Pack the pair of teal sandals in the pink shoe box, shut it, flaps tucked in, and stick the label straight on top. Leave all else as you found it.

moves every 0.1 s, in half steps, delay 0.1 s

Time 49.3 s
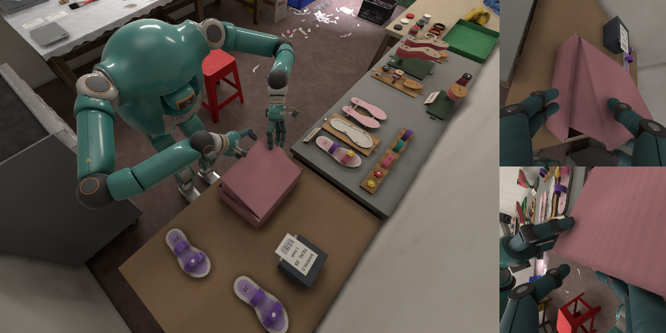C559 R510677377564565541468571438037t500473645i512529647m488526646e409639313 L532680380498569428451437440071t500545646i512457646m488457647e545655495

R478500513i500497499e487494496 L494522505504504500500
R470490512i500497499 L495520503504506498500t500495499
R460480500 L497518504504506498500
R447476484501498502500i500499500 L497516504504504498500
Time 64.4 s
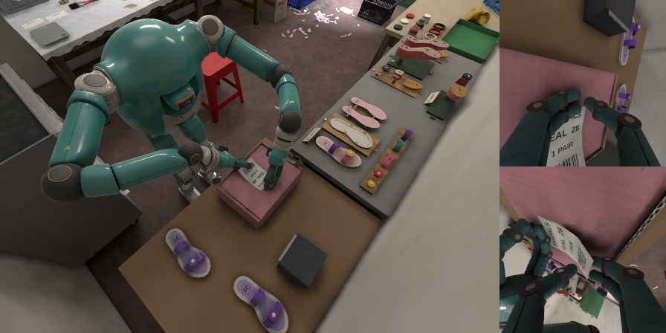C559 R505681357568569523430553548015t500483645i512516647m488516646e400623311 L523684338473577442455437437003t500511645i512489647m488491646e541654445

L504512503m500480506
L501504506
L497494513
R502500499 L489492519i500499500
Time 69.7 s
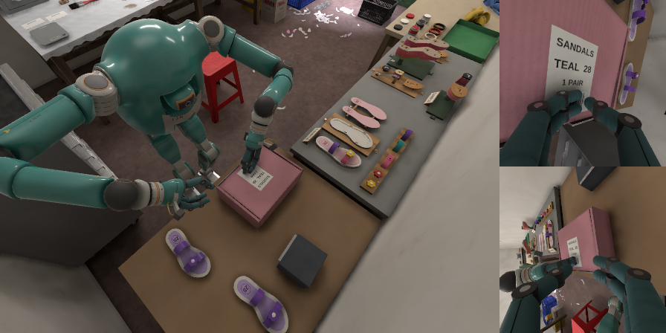C559 R475660321570564530450575456029t500476645i512523647m488523646e361611317 L505682356474578443455438436005t500511645i512489647m488489647e544656458

L530452534495496503500i500498500m500498500
L553458552494494501500t500504500i500497500m500498499
L563462564492494502500t500504500i500496500m500498499
L569464571492492502500
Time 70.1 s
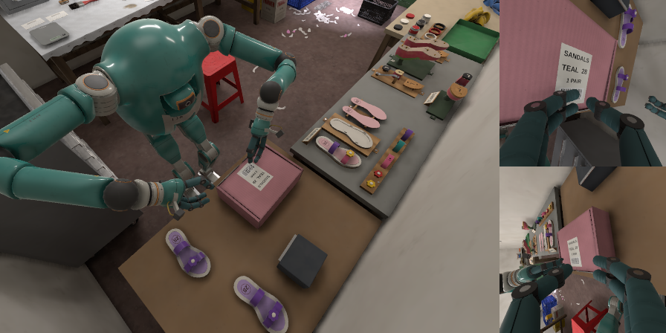C559 R475660321570564530450575456029t500476645i512523647m488523646e361611317 L513672365475575439458435437011t500515645i512486647m488486647e548652472

L571466572492492502500t500505500i500495500m500495500
L571464572490492503500m500496500
L570466568492492502500t500505500i500495500m500494500
L563468564492492502500m500496500
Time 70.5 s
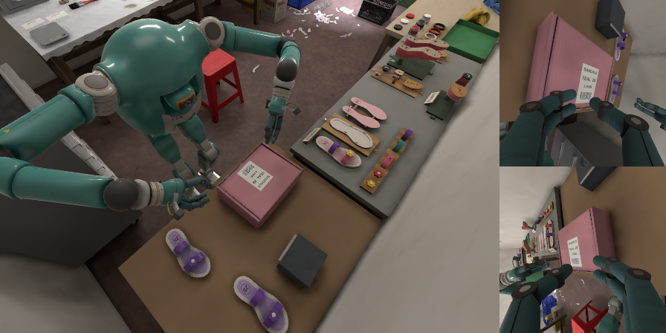C559 R475660321570564530450575456029t500476645i512523647m488523646e361611317 L529664380478570432464430439021t500520645i512481647m488482646e548646493

L549476549494494501500t500504500i500496500m500496500
L531486531496496500500
L516494514
hold
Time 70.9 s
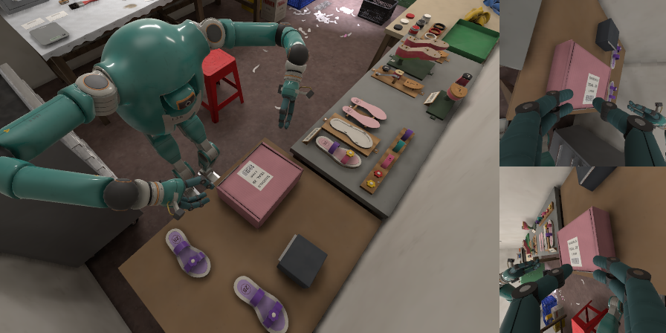C559 R475660321570564530450575456029t500476645i512523647m488523646e361611317 L539660390481567428467427441029t500524645i512477647m488477646e546643503

hold
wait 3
R498500501
hold
hold
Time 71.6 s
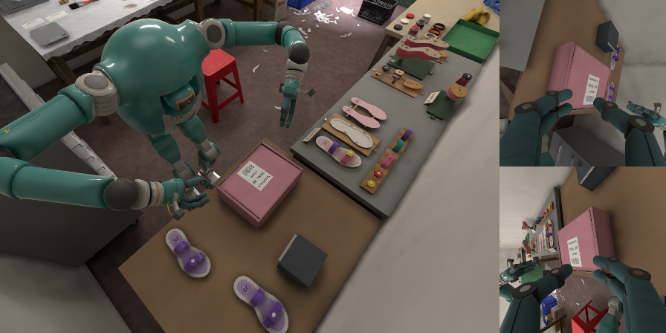C559 R475660321570564530450575456029t500476645i512523647m488523646e361611317 L539660390481567428467427440030t500524645i512477647m488477646e546643503

hold
hold
hold
hold
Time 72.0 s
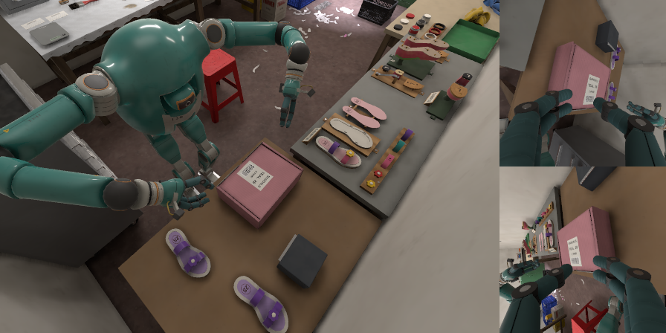C559 R475660321570564530450575456029t500476645i512523647m488523646e361611317 L539660390481567428467427440030t500524645i512477647m488477646e546643503

hold
hold
hold
hold
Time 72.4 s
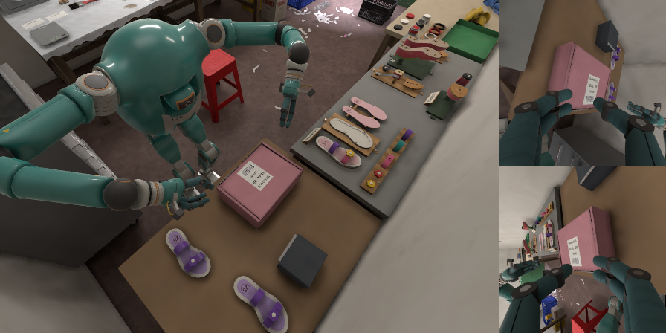C559 R475660321570564530450575456029t500476645i512523647m488523646e361611317 L539660390481567428467427440030t500524645i512477647m488477646e546643503

done
